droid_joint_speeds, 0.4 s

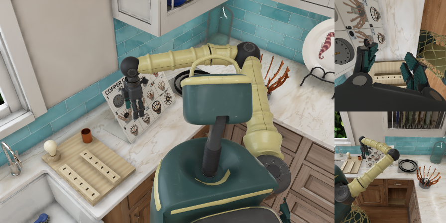R joints 110 17 85 106 -72 -87 162, 602 135 222, 0 -1 -100, -96 -27 0, 70. Torso joints 672. Base. Camera -445 258 1143, 72 -19 -66, -24 -97 1

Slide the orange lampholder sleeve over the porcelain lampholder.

[-0.10, -0.53, -0.04, -0.43, -0.07, 0.07, -0.08, 0.37, 0.002, 0.000, 0.000, 0.000]
